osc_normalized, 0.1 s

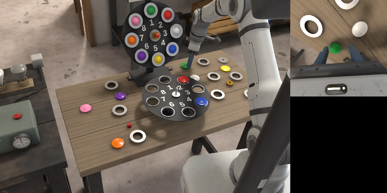R 689 22 51, 4 9 -100, -89 45 1, 58. Camera -356 446 847, 72 -15 -68, -18 -98 2

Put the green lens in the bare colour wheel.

[0.029, 0.015, -0.021, -0.001, 0.004, 0.012, -0.05]
